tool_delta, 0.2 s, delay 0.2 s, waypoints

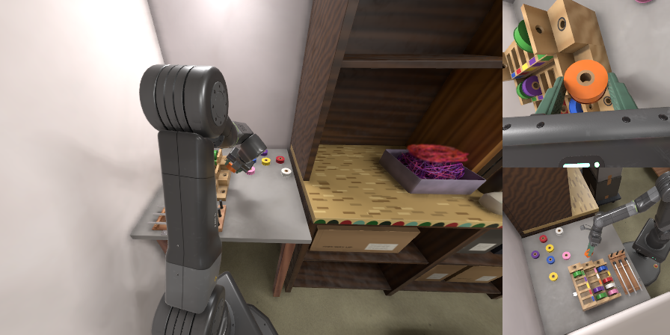R -90 483 644, -45 75 48, 77 60 -22, 55. Base. Camera 618, 0 60 80, 100 0 0

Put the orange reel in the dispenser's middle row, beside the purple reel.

R491457510496490534495 B501500500
